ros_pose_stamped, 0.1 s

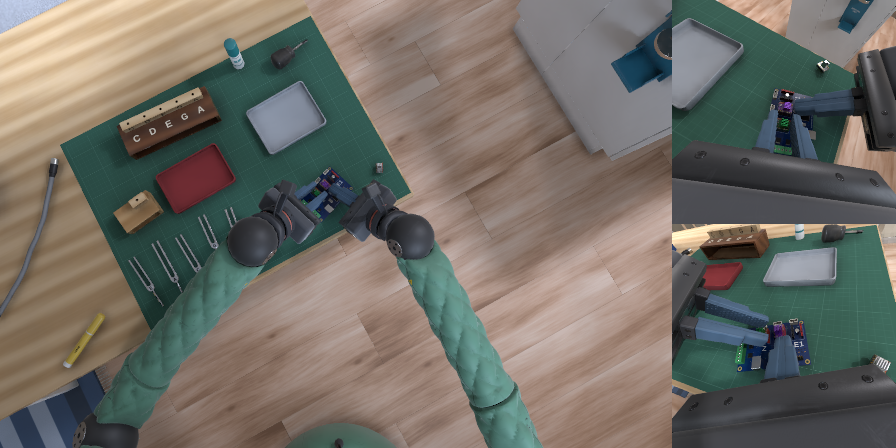R 847 367 17, 23 81 -55, 96 -28 0, 0. L 825 404 27, 70 -26 -67, -34 -94 0, 19. Camera 665 286 1091, 11 5 -99, 39 -92 -1
right_pose: {position: {x: 0.8471, y: 0.3672, z: 0.0174}, orientation: {x: -0.703, y: -0.529, z: -0.380, w: 0.287}}
right_gripper: {position: 0.0000}
left_pose: {position: {x: 0.8255, y: 0.4038, z: 0.0273}, orientation: {x: 0.900, y: -0.159, z: 0.399, w: 0.071}}
left_gripper: {position: 0.0192}

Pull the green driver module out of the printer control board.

right_pose: {position: {x: 0.8471, y: 0.3666, z: 0.0003}, orientation: {x: -0.710, y: -0.532, z: -0.367, w: 0.280}}
left_pose: {position: {x: 0.8258, y: 0.4044, z: 0.0343}, orientation: {x: 0.899, y: -0.159, z: 0.402, w: 0.072}}
left_gripper: {position: 0.0000}
